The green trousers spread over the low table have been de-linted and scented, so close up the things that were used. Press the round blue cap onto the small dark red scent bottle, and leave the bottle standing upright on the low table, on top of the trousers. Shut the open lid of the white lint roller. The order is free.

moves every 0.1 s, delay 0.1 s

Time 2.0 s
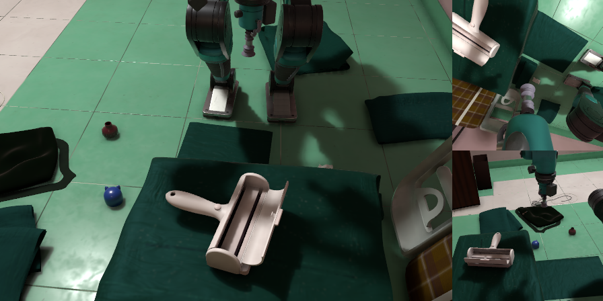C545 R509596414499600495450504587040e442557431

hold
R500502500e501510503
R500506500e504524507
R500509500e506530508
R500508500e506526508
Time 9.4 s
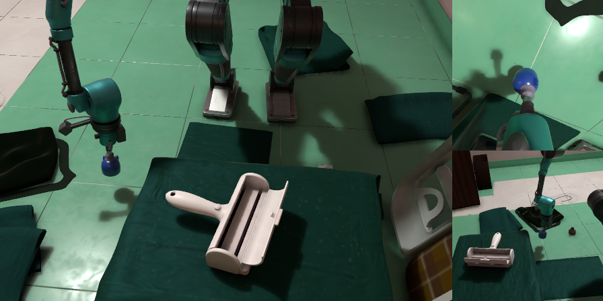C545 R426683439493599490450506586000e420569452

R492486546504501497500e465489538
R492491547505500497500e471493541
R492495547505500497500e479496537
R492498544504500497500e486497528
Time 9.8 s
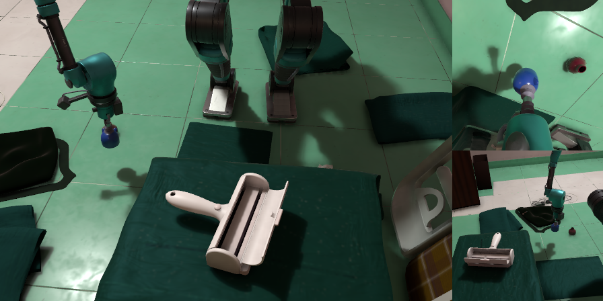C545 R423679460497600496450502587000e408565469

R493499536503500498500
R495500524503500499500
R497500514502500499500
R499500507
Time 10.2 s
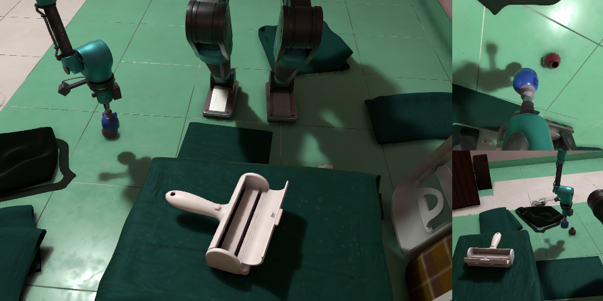C545 R420679471500600500450500587000e405564475

R500500502
hold
hold
R495503509
R490507519
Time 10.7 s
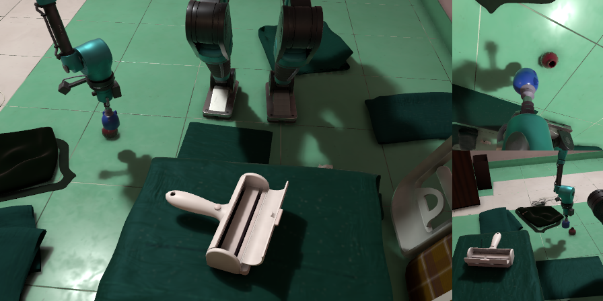C545 R420679472500600500450500587000e405565476

R486509524499500500500
R486510525498500499500
R488511522
R491513516
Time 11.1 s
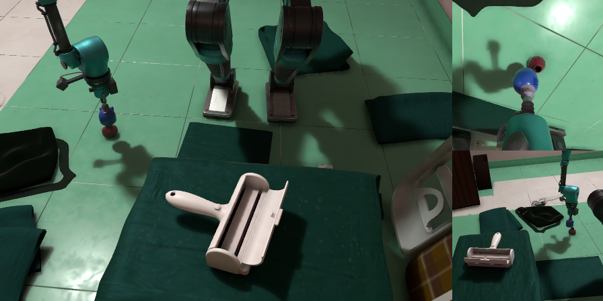C545 R414683483501600498450502587000e406568480

R495515510
R498515503
R500514500
R500512500
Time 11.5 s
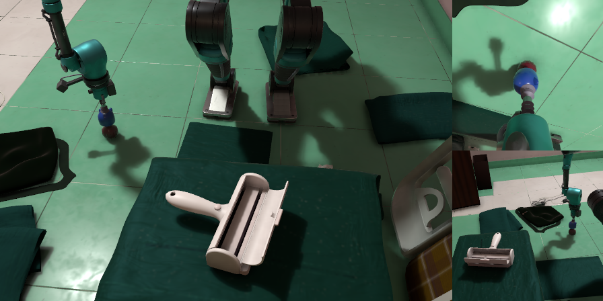C545 R413689486501600498450502587000e411575477

R500511500
R500510500
R501509500
R501509499
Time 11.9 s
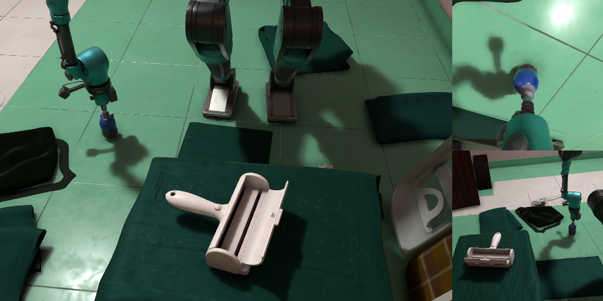C545 R413694487501600498450502587000e415579475

R501508499
R501506499
hold
hold
R501493500
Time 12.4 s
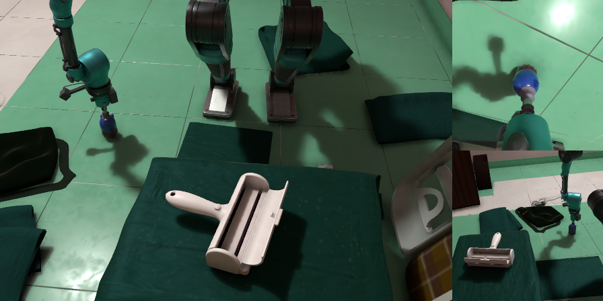C545 R413695487501600498450502587000e416580475

R501480499
R503467496
R507461490500498500500e469461522
R514462479500496500500e478465511
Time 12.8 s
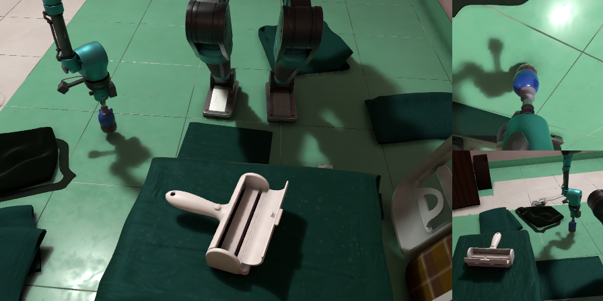C545 R413685485500600499450501587000e404567483

R521466469500495500500
R526470465500494499500
R527472464500493499500
R526473463500493500500
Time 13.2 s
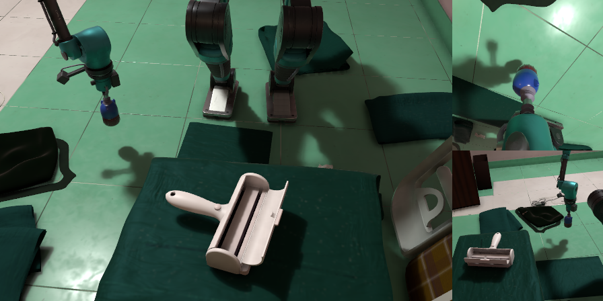C545 R423670472501600498443502582000e400557482

R526473463500494500500
R526473463500494500500e501493485
R527473464500493500500e502493482
R527473464501493500500
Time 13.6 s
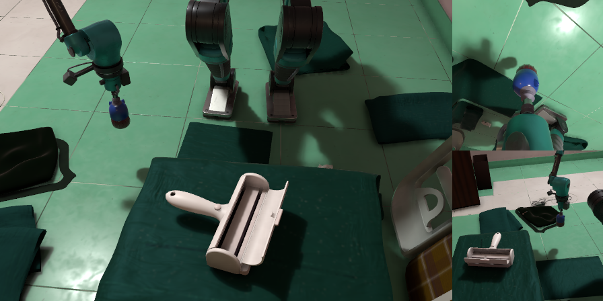C545 R434658455501600498435502576000e400554476

R526473463501494500500
R526473463500494500500
R527473463500493500500
R527473463500493500500
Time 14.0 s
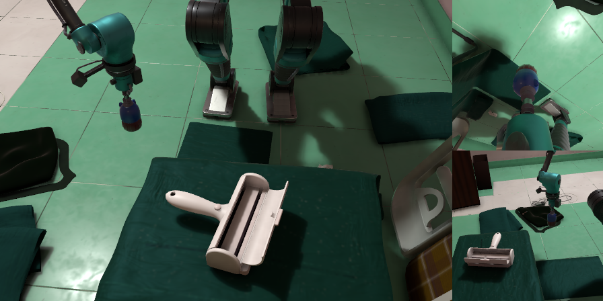C545 R446645439501600498427502569000e403553467

R526473463500494499500e511495473
R526472463500494500500
R526472463500493500500
R526473463500493500500
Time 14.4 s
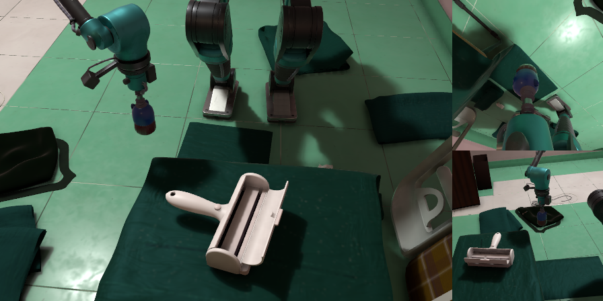C545 R458633422501600499421502561000e408551455

R527474463500494500500
R528478461500494500500
R529482459500493500500
R530488458500493500500e532498469
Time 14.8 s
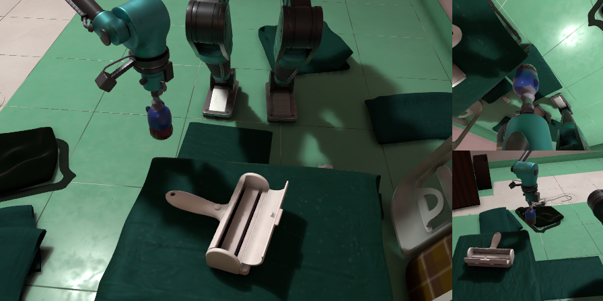C545 R470622405501600499415502552000e419550442

R530495459499494500500e535499471
R526503463499495500500
R521511470500495500500
R514521481
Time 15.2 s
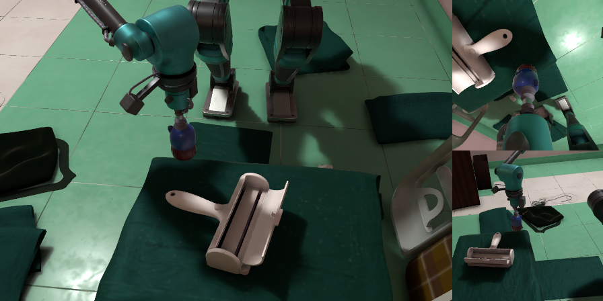C545 R482621388502600499410502544000e434552431

R506527491499499500500
R501525497
R500519500
R499510501
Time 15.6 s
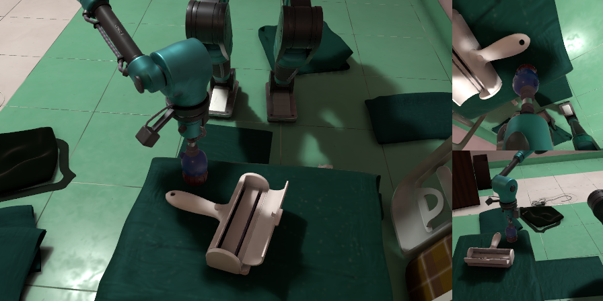C545 R485632384502600499410502543000e440558431

hold
R500501500
hold
hold
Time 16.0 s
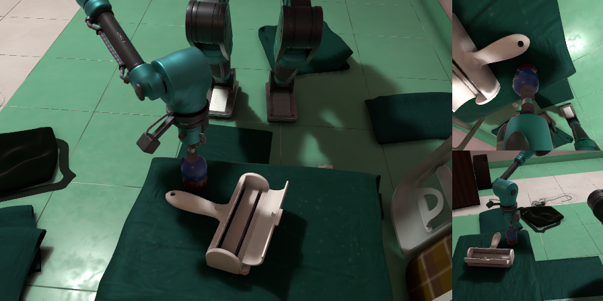C545 R485633384502600499410502543000e440558431

hold
R500502501
R500504500
R500505500
R500505500
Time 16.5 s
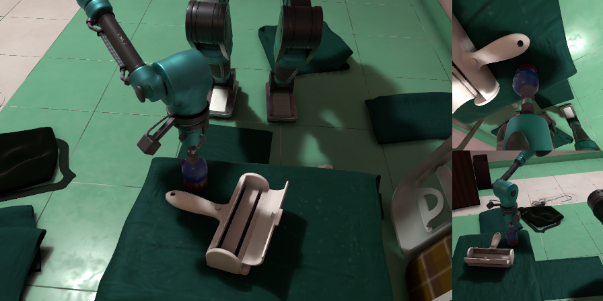C545 R485635384502600499410502543000e441559431

R499506500
R500506500
R500500500
hold
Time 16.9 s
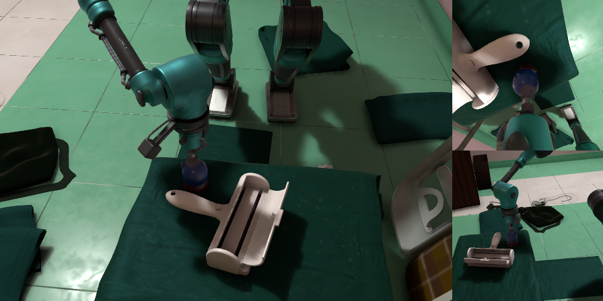C545 R485636384502600499410502543000e441560431

hold
hold
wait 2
R500500500500500500530
hold
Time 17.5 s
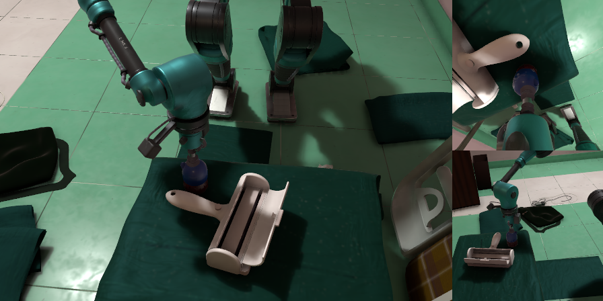C545 R485636384502600499410502543000e441560431

R500501500
hold
hold
hold
R500489500
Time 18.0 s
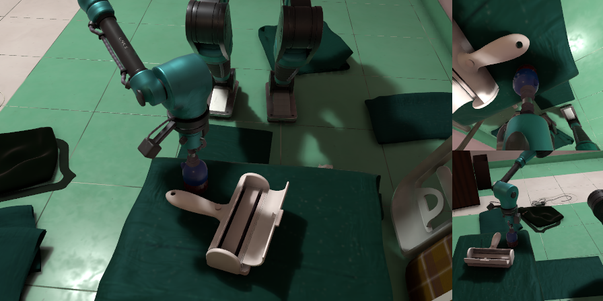C545 R485636384502600499410502543040e441560431

R503479498499500500500
R513479489494500498500
R525485480489500497500
R533491473486500496500
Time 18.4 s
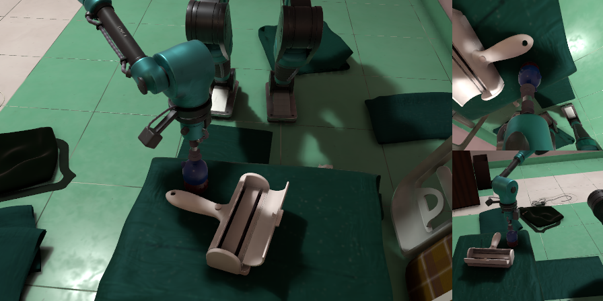C545 R489629381503600492410506542040e442556429

R537496470484500495500
R539499469482500494500
R540500469482500494500
R539501469482500495500
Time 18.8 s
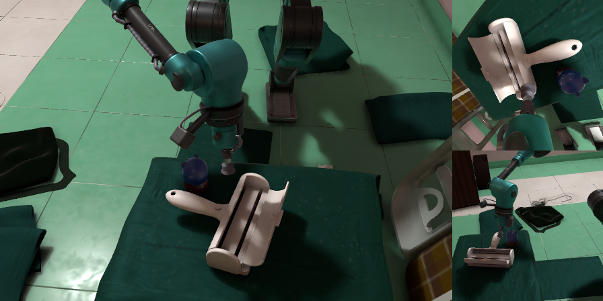C545 R505627368511594469411523539040e454558426

R539502469482500495500
R537502471483500495500
R533503474485500495500
R523502481489500496500
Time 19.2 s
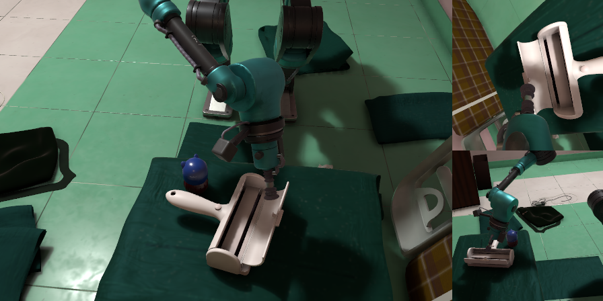C545 R522627355517582446413539531040e472561425

R514501489493500498500
R506501494
R502501498
hold
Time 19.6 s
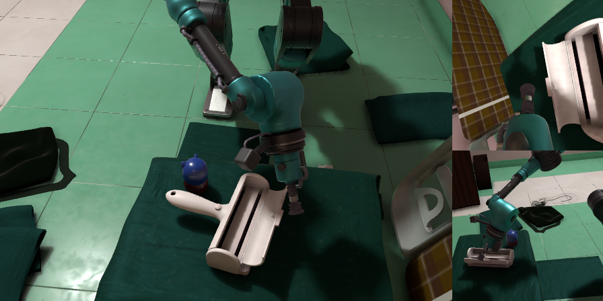C545 R527628350520577439414543527040e478562426

R500500500
R500502500499500500500
R502511501497500499500
R504520502495500498500
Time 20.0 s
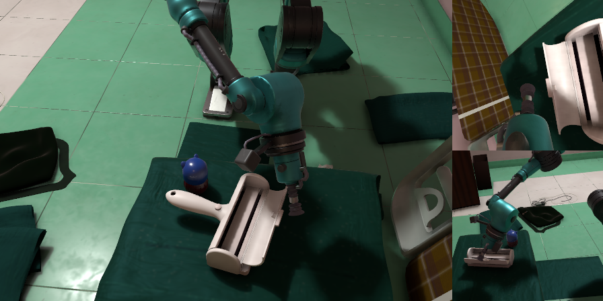C545 R527629350520576438414544527040e479563427

R504522503495500498500
R504519502495500499500
R503511501
R500502500
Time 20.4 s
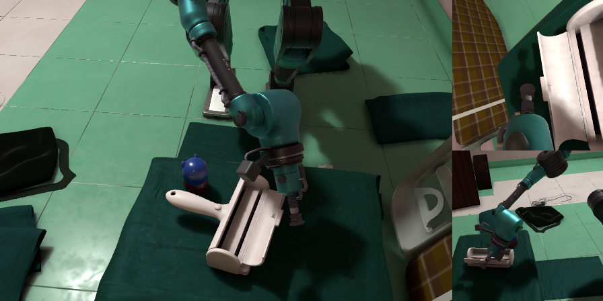C545 R529638351521571433415548524040e486567431

R492493503
R483488508
R478486511e454482486
R478485511e460482490
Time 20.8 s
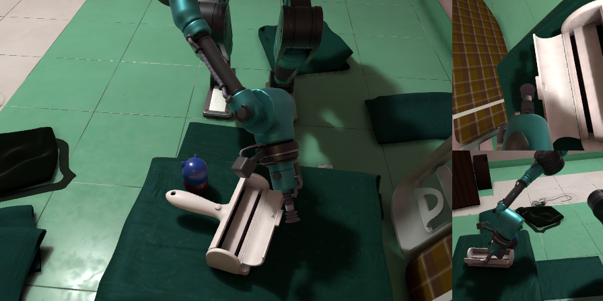C545 R524634353522571433415548523040e471562426

R479485511
R479484511500500500500
R479484511
R480485510
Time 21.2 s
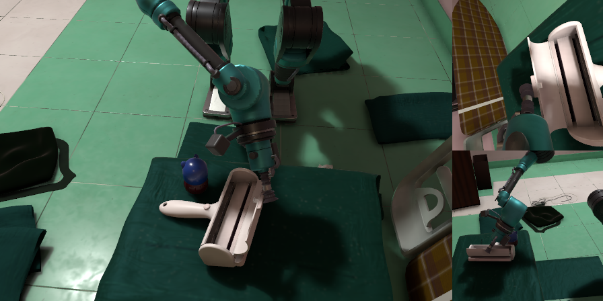C545 R515627358522571433415548523040e455557425

R486489507
R494496503
hold
R500500500
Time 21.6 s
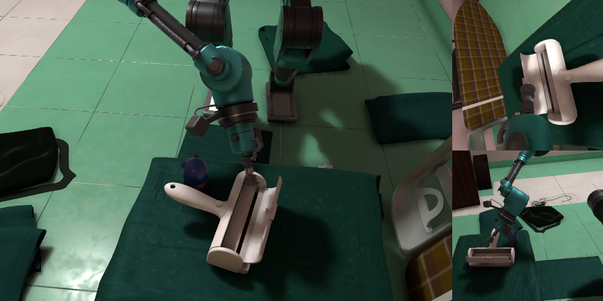C545 R510624361522571433415548523040e450555426

hold
hold
hold
hold
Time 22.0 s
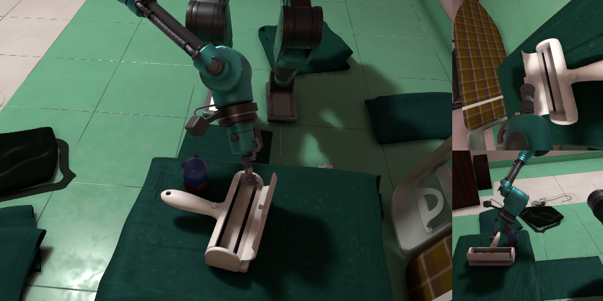C545 R510624361522571433415548523040e450555426

hold
hold
hold
hold
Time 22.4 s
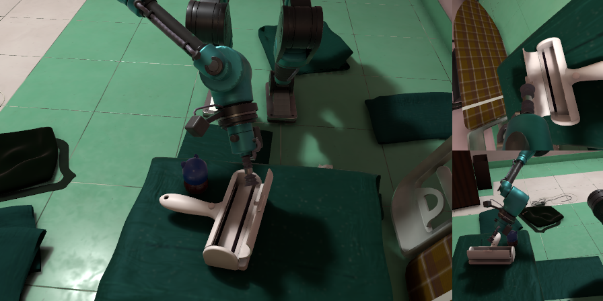C545 R510624361522571433415548523040e450555426

hold
hold
hold
hold
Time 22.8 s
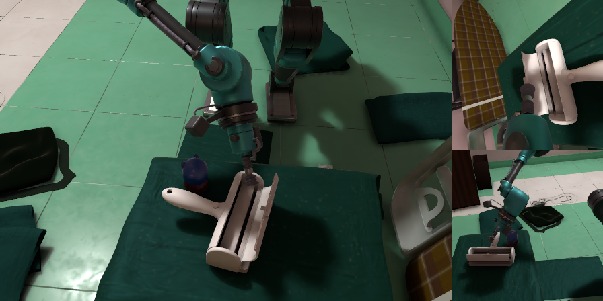C545 R510624361522571433415548523040e450555426

hold
hold
hold
hold
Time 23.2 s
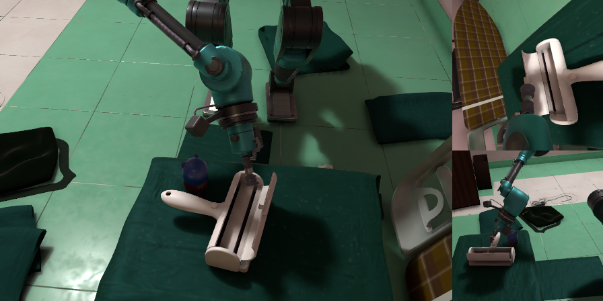C545 R510624361522571433415548523040e450555426

hold
hold
hold
hold
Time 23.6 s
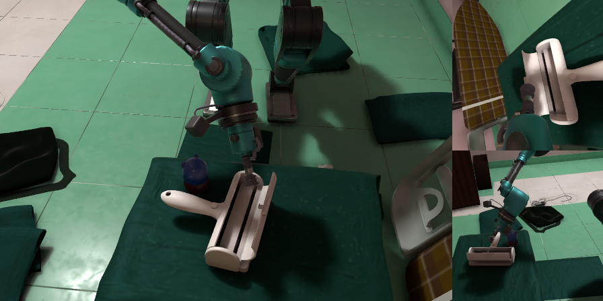C545 R510624361522571433415548523040e450555426

hold
R505502495502500507500
R510504490504500514500
R512504488504500516500e540494492
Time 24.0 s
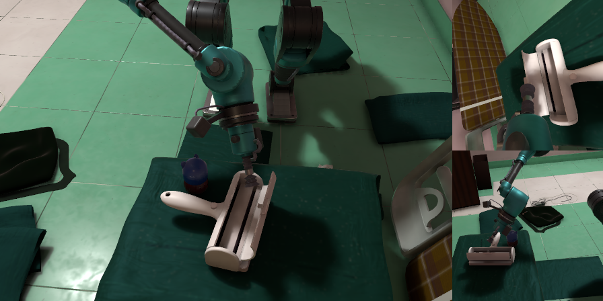C545 R512624359516574434412541524040e457554424

R512504488504500516500
R513505488505501515500
R512508490504501513500
R507511495502500508500
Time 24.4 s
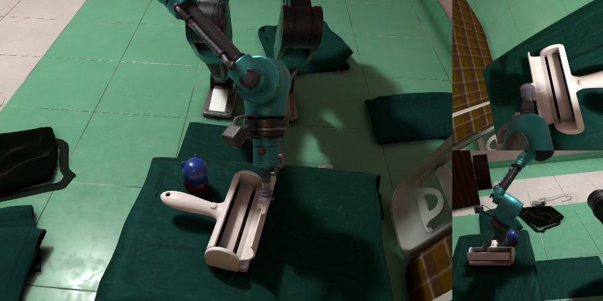C545 R517627354498580440405518527040e476555424

R500513499
R493511502
R489507504
R484504504
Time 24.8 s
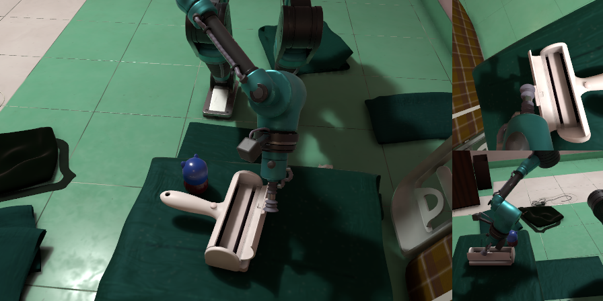C545 R516631354494580441405513527040e477558425

R482502504
R482503505
R482504505
R484506504
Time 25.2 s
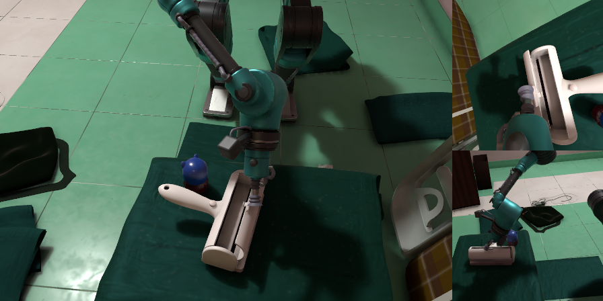C545 R509632356495580440405513527040e468556424

R486508504
R490508503
R494509502
R497509501
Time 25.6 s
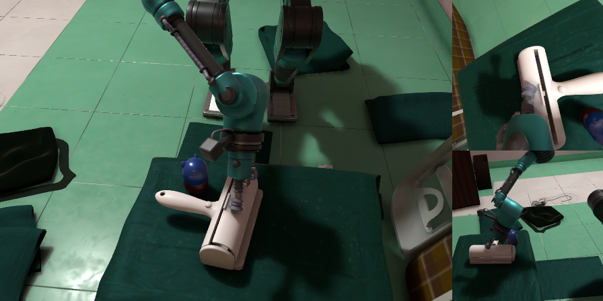C545 R504635357495580440405513527040e465558424

R499509500
R500510500
R500511501
R499509501
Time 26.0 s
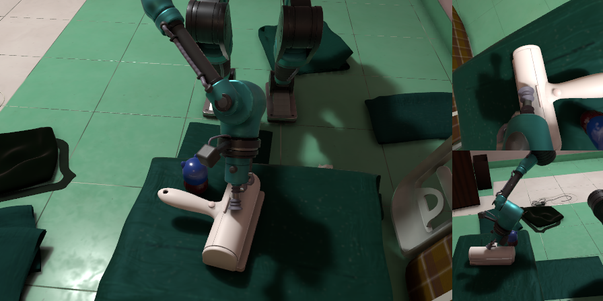C545 R504638358495580440405514527040e466560425

hold
hold
R498499500
R498488500
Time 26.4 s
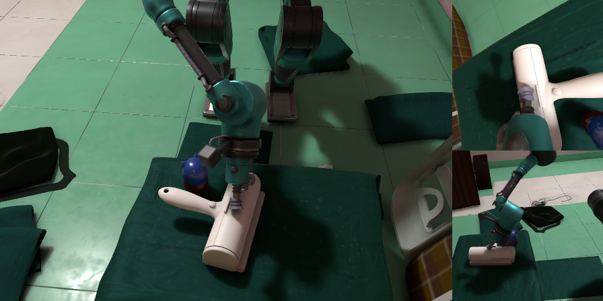C545 R503638358495580441405513527040e466559425

R499477500
R500471502
R498467509e480474494
R496467515e478471495
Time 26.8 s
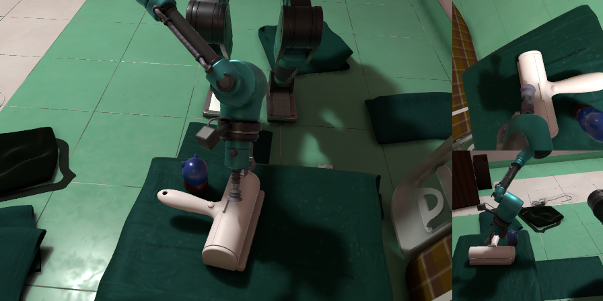C545 R503626360495580440405513527040e459550423

R495468519
R495471520
R496479515
R497487509
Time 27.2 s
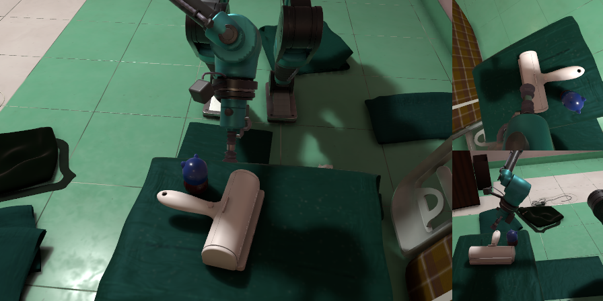C545 R501614367495580440405513527040e450541422

R499494504
R499498502
hold
R500500500
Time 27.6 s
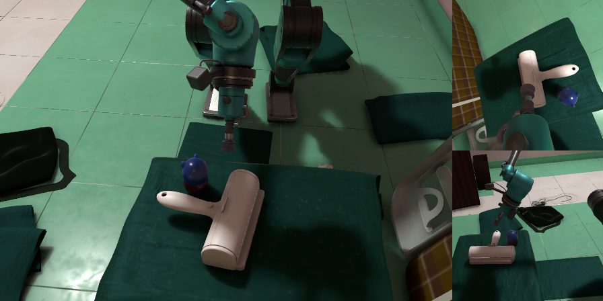C545 R500612369495580440405513527040e448540423

hold
hold
hold
hold
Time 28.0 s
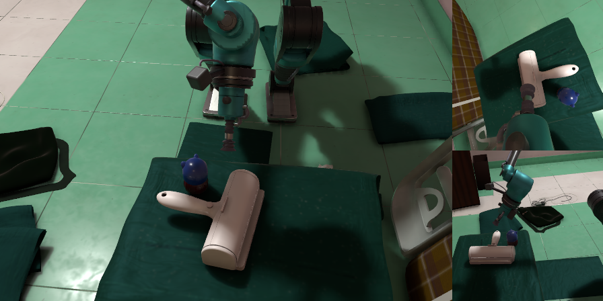C545 R501612369495580440405513527040e448540423

hold
hold
hold
hold
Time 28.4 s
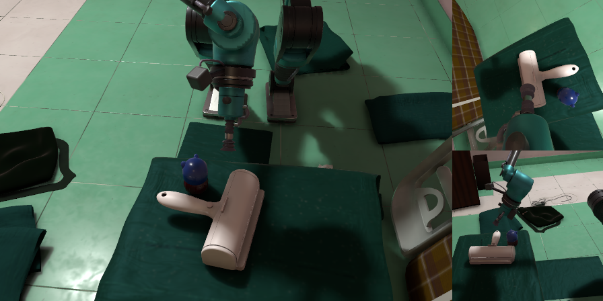C545 R501612369495580441405513527040e448540423

done
